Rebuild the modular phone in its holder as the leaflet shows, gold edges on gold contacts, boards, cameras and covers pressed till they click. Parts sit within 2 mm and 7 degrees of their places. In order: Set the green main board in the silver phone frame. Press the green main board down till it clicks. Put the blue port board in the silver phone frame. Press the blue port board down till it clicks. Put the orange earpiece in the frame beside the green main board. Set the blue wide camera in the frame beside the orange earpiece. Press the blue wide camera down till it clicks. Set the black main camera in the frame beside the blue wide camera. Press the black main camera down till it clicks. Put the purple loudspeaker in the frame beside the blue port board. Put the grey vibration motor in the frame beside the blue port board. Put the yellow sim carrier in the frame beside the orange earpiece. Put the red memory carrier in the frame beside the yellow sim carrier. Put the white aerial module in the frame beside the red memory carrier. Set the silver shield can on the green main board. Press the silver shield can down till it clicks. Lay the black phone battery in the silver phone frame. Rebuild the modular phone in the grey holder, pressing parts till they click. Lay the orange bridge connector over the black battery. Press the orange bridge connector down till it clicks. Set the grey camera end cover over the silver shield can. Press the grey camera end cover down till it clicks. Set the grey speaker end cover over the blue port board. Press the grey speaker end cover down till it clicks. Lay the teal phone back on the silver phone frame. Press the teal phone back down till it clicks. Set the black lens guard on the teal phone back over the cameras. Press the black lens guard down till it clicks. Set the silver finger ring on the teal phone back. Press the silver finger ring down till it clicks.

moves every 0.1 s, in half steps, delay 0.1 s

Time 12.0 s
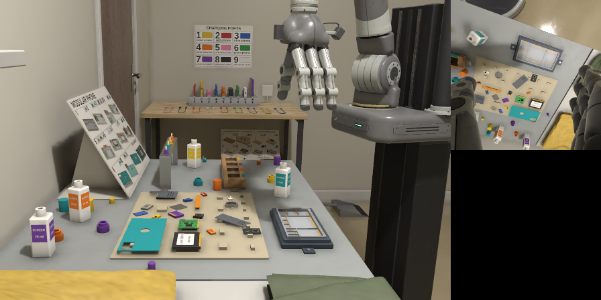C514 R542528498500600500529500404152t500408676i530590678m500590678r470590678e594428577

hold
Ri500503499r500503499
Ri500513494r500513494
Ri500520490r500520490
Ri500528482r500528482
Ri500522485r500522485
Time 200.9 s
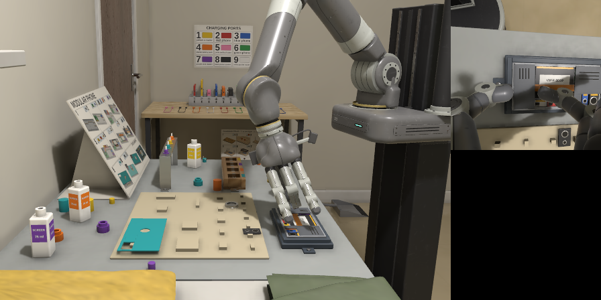C514 R543593501533594491501490400035t500470658i530623659m500528661r470624657e554454563

Rr500501498
hold
R504498495499500506500r500503497
R514496489499500517500
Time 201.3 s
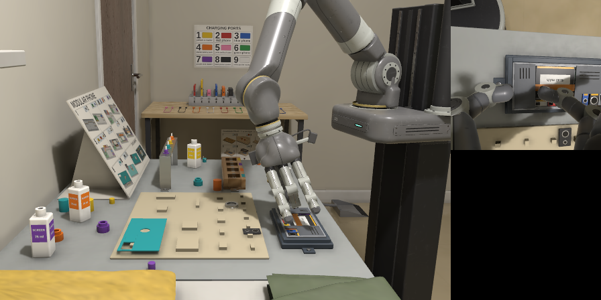C514 R542593502533594491501490400035t500470658i530624657m500528661r470620661e555454563

R524498480501500529500
R531502474501502538500
R529504473501502538500r500504496
R522508479500500530500
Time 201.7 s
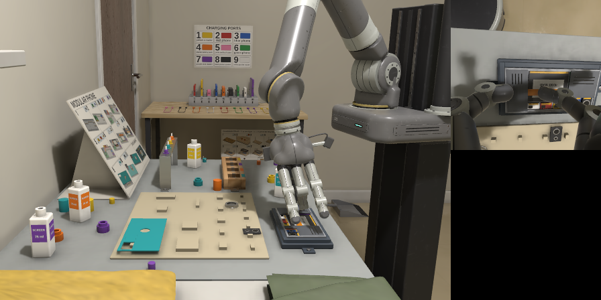C514 R547593497512599491502491400035t500470658i530624657m500528661r470622659e570446555

R512512488498500519500
R504512495
R501506498
R500504500
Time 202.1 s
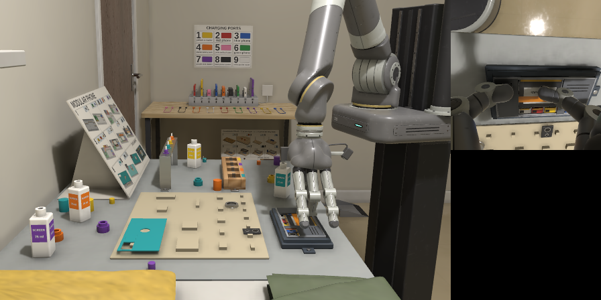C514 R549595494500600491502491400035t500470658i530624657m500528661r470622659e575446552

hold
R500500500
R500498500
R500492500
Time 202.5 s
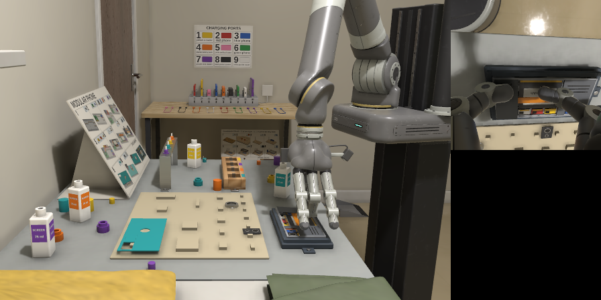C514 R549596494500600491503491400035t500470658i530624657m500528661r470622659e575446551

R496488500
R487486501
R480490500
R478494499
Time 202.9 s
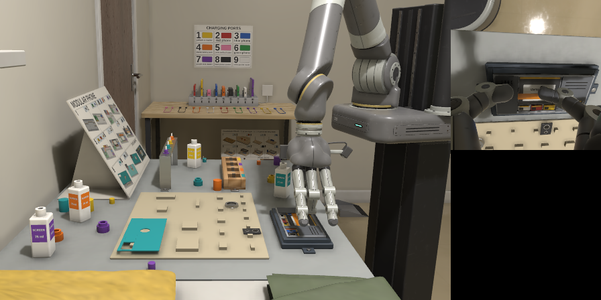C514 R548594494500600491503491400035t500470658i530624657m500528661r470622659e575445552

R485498500
hold
hold
R500498500
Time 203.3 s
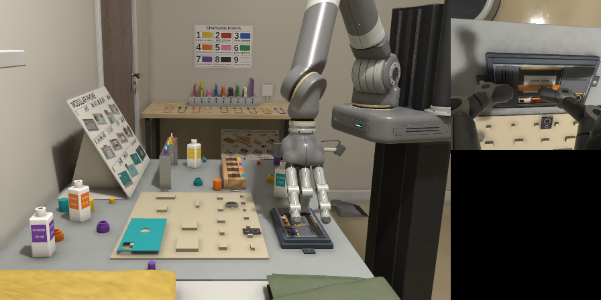C514 R545593494500600491503491400035t500470658i530624657m500528661r470622659e573446553

hold
R504500500
R517500501
R522504499
R520510500
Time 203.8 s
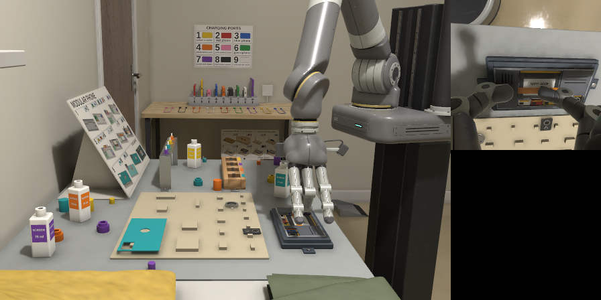C514 R547593494500600491503491400035t500470658i530624657m500528661r470622659e574445553

R513514501
R504514500
R500508500
R499502502
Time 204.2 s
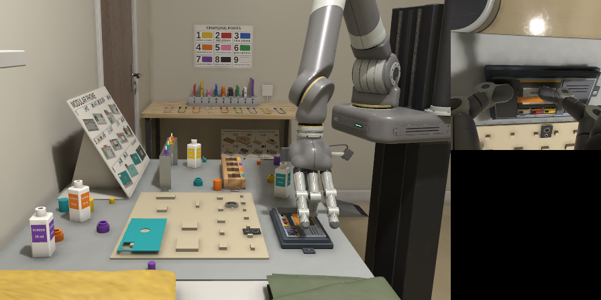C514 R549596494500600491503491400035t500470658i530624657m500528661r470622659e575446551

R500500504
hold
R500498500
R500492500
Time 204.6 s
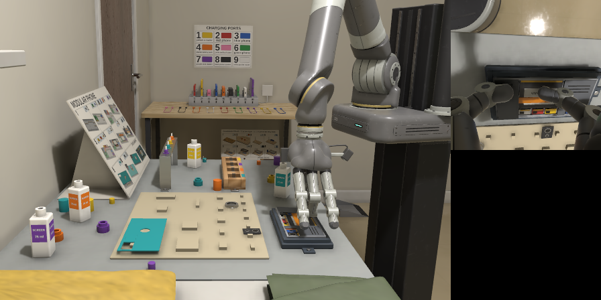C514 R549596495500600491503491400035t500470658i530624657m500528661r470622659e575446551

R496488500
R487486499
R481490498
R479494498
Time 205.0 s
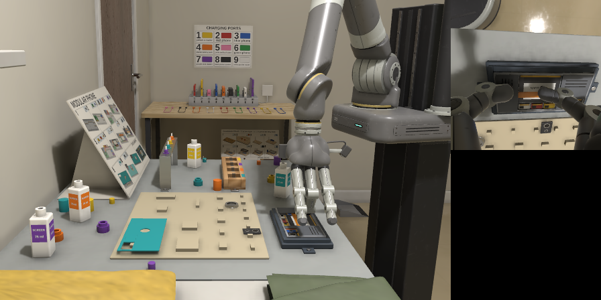C514 R547593494500600491503491400035t500470658i530624657m500528661r470622659e575445553

R483498499
hold
hold
hold
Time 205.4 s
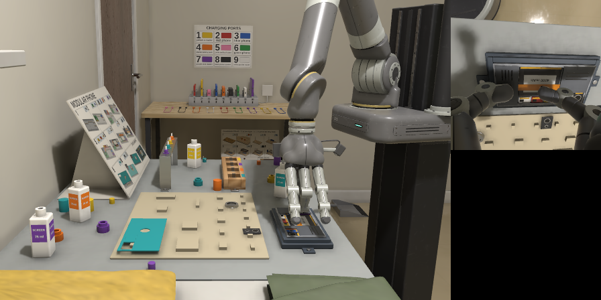C514 R545593494500600491503491400035t500470658i530624657m500528661r470622659e573446553

R512498498
R522500501
R523506501
R517514501
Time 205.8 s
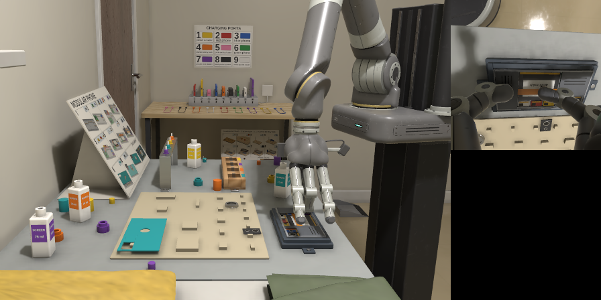C514 R548593494500600491503491400035t500470658i530624657m500528661r470622659e575445553

R509516500
R502512501
hold
R498500504
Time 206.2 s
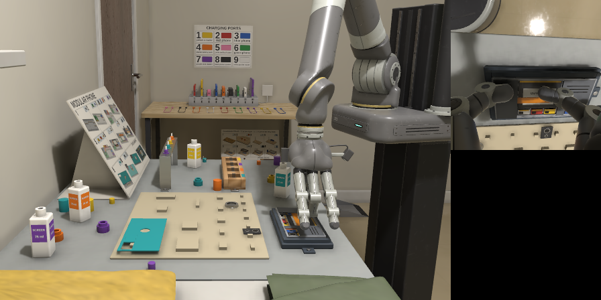C514 R549596494500600491503491400035t500470658i530624657m500528661r470622659e575446551

hold
hold
R500496500
R500490500
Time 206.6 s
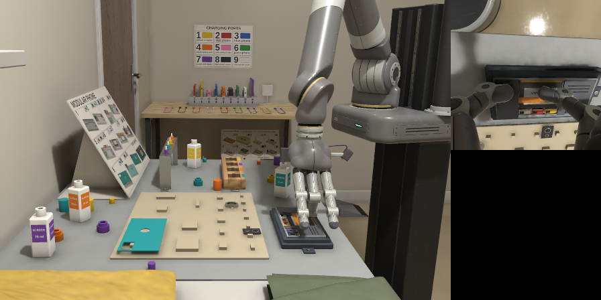C514 R549596495500600491503491400035t500470658i530624657m500528661r470622659e574446551

R492486499
R483488499
R478492499
R481496498
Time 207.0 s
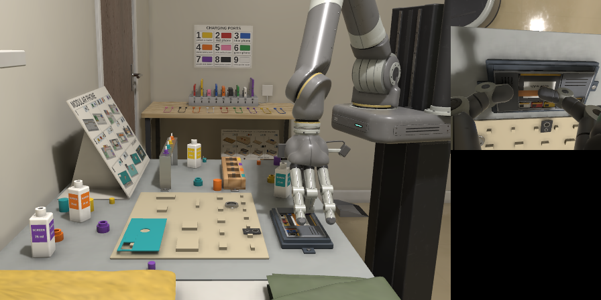C514 R546593495500600491503491400035t500470658i530624657m500528661r470622659e574445553

R488498497
hold
hold
hold
R494506499t500498500m500502499
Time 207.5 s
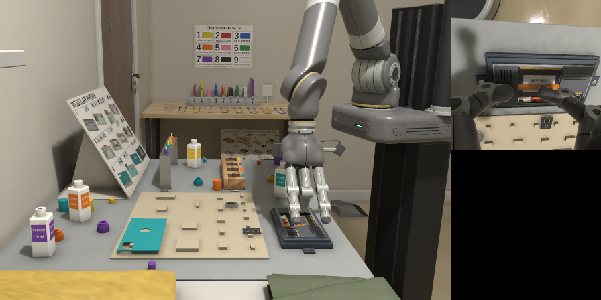C514 R545593494500600491503491400035t500470658i530624657m500528661r470622659e573446553

R490510498
R493514497
R498514499
R500518500
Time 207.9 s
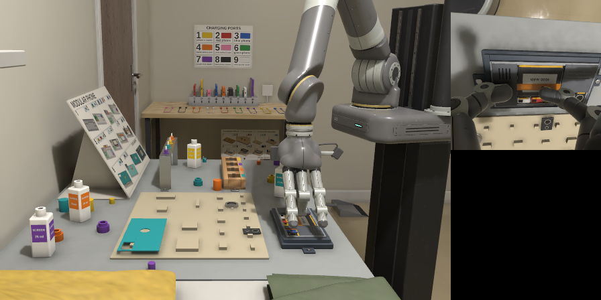C514 R543596494500600491503491400038t500468658i530624657m500530660r470622659e571448552

R500522500
R500528500
R501534498t500499503
Rt500498505
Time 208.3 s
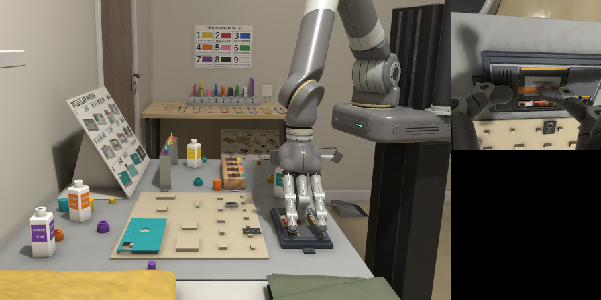C514 R543598494500600492502492400036t500470652i530624657m500530660r470622659e571449550

R500524496t500498507
R500504496t500497509m500500501
R500482496
R499482497t500497508
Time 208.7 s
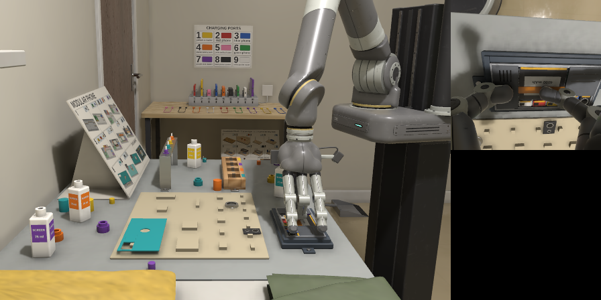C514 R543596494500600493502493400038t500469657i530624657m500530660r470622659e572449550

Rt500498503
Rt500501498
Rt500502496
R500498500500500500500
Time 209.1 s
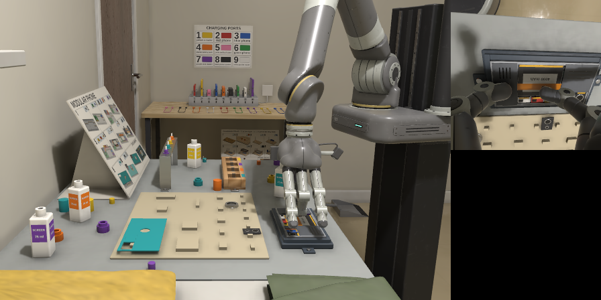C514 R543595494500600491503491400039t500467661i530624657m500530660r470622659e572447552

hold
R500502500
R500506500
R500508500
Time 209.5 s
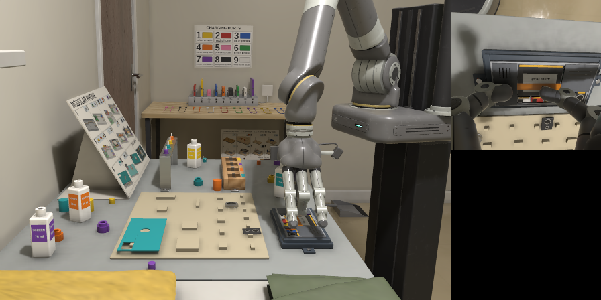C514 R543595494500600491503491400038t500469658i530624657m500530660r470622659e572447552

R500508500
R500506500
hold
Rt500499500
hold
R498500499500498500500t500503501m500496500r500503497
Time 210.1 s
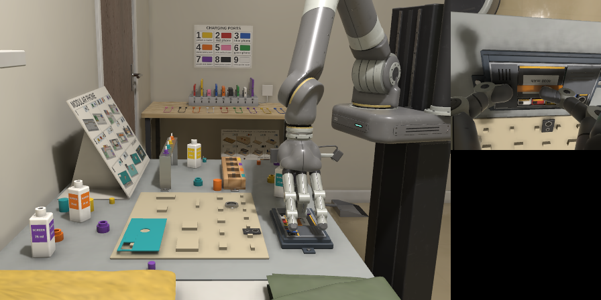C514 R543596494500600491503491400038t500469657i530624657m500530660r470622659e571448551

R486488496500492500500t500502500i500499501m500495498r500502498
R468474493500482500500t500507498i500495504m500489495r500499501
R437472485502464501500t500511495i500493506m500483492r500496504
R407478477504448502500t500511495i500492506m500484493r500493506
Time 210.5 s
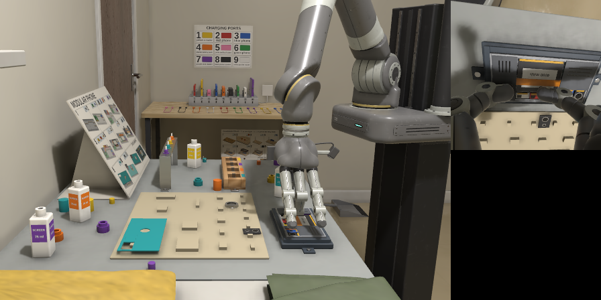C514 R538593493501600492513492401027t500472657i530622659m500522657r470620661e568449554

R388486471503438503500t500498502i500504497m500506504r500505495
R383490469503434503500
R382494470503432503500r500508493
R380498470500432504500
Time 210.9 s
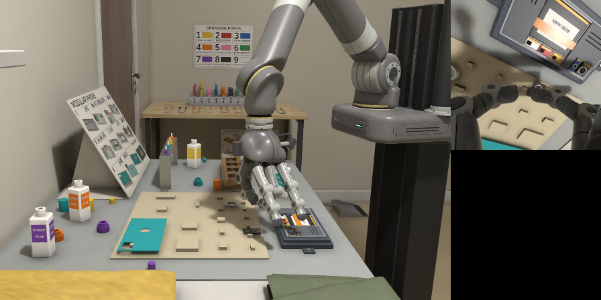C514 R517590487502600495552495415021t500476657i530622659m500520658r470621660e557457555

R380500470499432506500i500501499
R383500469499434506500
R392502473499438506500
R402504475498444506500
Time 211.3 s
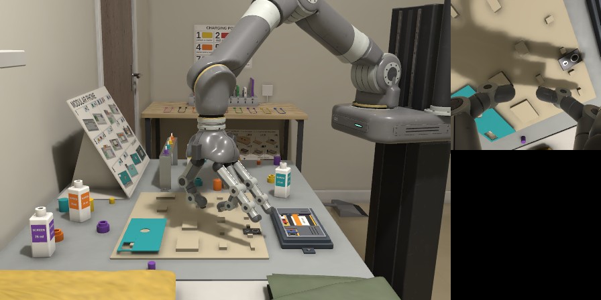C514 R488589481501600497590497457029t500472658i530624657m500525660r470625657e541479552

R412504477498450506500
R423504477498456506500
R439508480498464506500
R454510486498474504500
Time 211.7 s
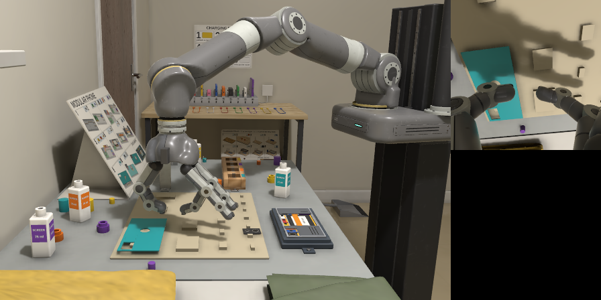C514 R471590477501600496599499489030t500472658i530625657m500525660r470625657e538495547

R471508492498484504500
R487504494
hold
hold
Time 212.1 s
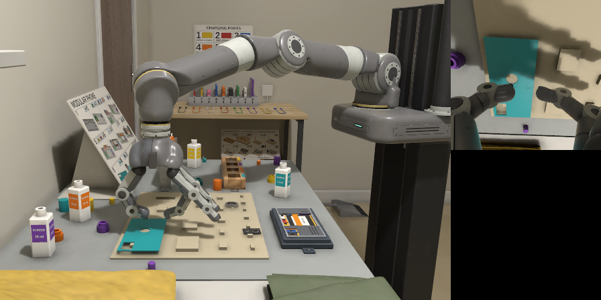C514 R465592475500600495600501503030t500472658i530625657m500525660r470625657e537506543

hold
R500514500
R502528501
R502532501
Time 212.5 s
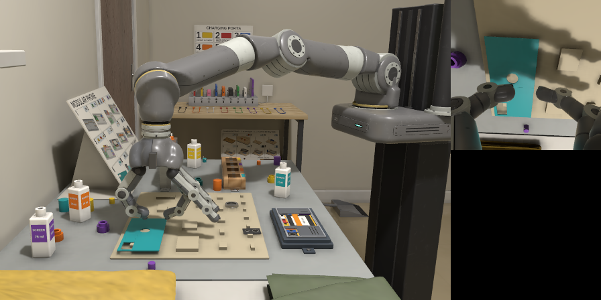C514 R465594475499600495600501503030t500472658i530625657m500525660r470625657e537508543

R500524500
R500514500
R500510500
R500508500
